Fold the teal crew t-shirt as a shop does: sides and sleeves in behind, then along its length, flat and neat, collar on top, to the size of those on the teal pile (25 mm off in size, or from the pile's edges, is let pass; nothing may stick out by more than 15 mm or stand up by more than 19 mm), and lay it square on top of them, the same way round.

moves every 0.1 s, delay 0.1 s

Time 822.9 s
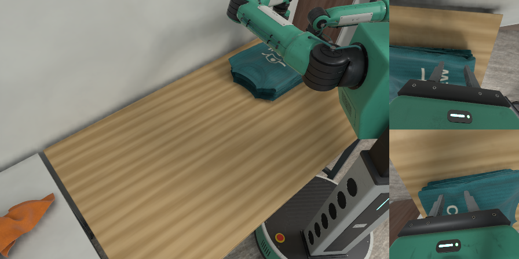C550 R631715533500600500422500437050e722651533 L604716587498600504585500553050e549638514

R501499499
hold
R500499498 L500498498
R499499497 L497497496
R495498493 L488495492501499501500
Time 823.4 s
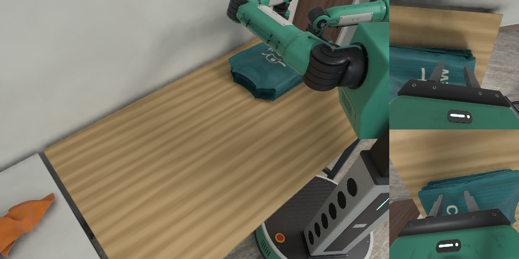C550 R630715533500600500422500437050e722651533 L604716587498600504585500553050e548638514

R491496488 L480493488502499502480
R487495483 L470492483503499502500
R485496480 L463493480504498502500e470493477
R483497478500500501500 L458494479504498503500e469494474
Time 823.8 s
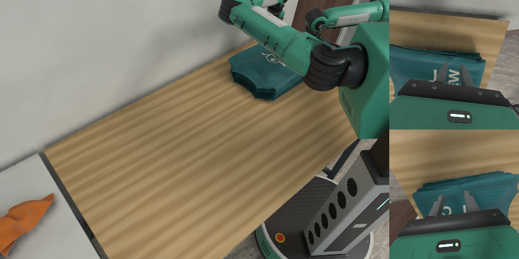C550 R627714529500600500422500438050e718651533 L596714582496600506584500554030e540636509

R482498477 L457496479504499503500e469496471
R483499477 L457499479504498503500e471498470
R483499477 L458501480503498503500e474501471
R483499478 L459504480503498503500e476503471
